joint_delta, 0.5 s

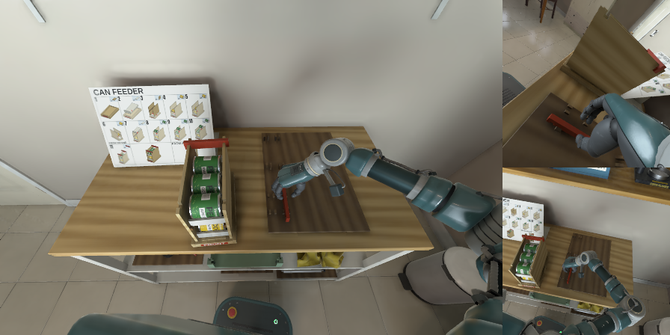R joints 67 46 -84 100 102 -58 -54, 464 -56 895, 0 -1 -100, -15 99 -1, 27, tips 15 26 124, 24 68 126, 6 67 125, -10 40 66, -22 39 59. Torso joints 735. Base. Head 9 52. Camera 128 8 1449, 61 10 -79, 16 -99 0

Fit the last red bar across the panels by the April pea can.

R492495499488503495474496t500503499i500497499m500499500l500500500 B500500500
